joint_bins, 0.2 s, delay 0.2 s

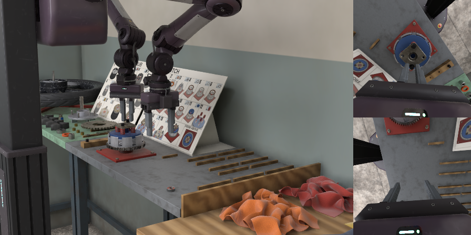R joints 82 36 -121 123 -62 -24 83, 288 -126 130, 0 0 -100, 100 0 0, 66. L joints 89 31 -128 120 -55 -19 -143, 306 125 123, 0 0 -100, -69 72 0, 17. Torso joints 880. Base. Camera -521 -1466 508, 53 82 -21, 84 -54 0

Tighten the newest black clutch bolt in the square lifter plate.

128 128 128 128 128 128 128 152 117 134 141 127 119 123 211 38 128 128 128 128
